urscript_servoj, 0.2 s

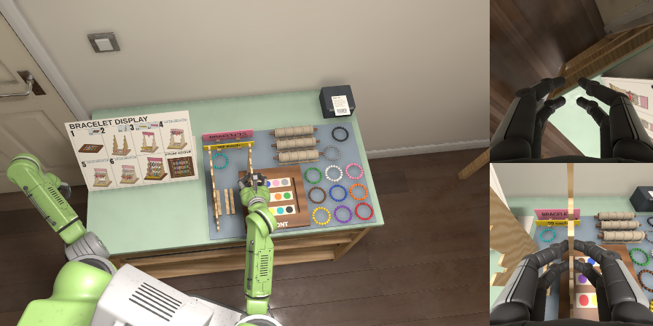R joints -15 -38 83 72 31 -77 101, 579 -26 183, 71 34 -61, 43 -90 1, 0, tips 18 -7 146, 18 8 146, -18 7 146, -18 -8 145. L joints 59 0 74 41 114 155 -133, 321 594 125, 0 0 -100, 99 -15 0, 18, tips 18 17 146, 18 -17 147, -18 -17 147, -18 17 147. Torso joints 673. Base. Camera 69 -162 1474, 40 13 -91, 32 -95 1
servoj([-0.2640, -0.6604, 1.4458, 1.2539, 0.5326, -1.3468, 1.7652]) # right
rq_move(255) # right
set_thumb([0.018, -0.007, 0.146]) # right
set_index([0.018, 0.008, 0.146]) # right
set_middle([-0.018, 0.007, 0.146]) # right
set_ring([-0.018, -0.008, 0.145]) # right
servoj([1.0265, -0.0042, 1.2986, 0.7190, 1.9958, 2.6981, -2.3283]) # left
rq_move(219) # left
set_thumb([0.018, 0.017, 0.146]) # left
set_index([0.018, -0.017, 0.147]) # left
set_middle([-0.018, -0.017, 0.147]) # left
set_ring([-0.018, 0.017, 0.147]) # left
set_torso([0.673])
set_base([0.000, 0.000, 0.0000])

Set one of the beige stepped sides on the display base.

servoj([-0.2700, -0.6401, 1.4475, 1.2277, 0.5276, -1.3634, 1.7751]) # right
set_thumb([0.018, 0.019, 0.130]) # right
set_index([0.018, -0.027, 0.121]) # right
set_middle([-0.018, -0.029, 0.121]) # right
set_ring([-0.018, 0.026, 0.121]) # right
servoj([1.0272, -0.0063, 1.3009, 0.7193, 1.9954, 2.6989, -2.3295]) # left
rq_move(218) # left
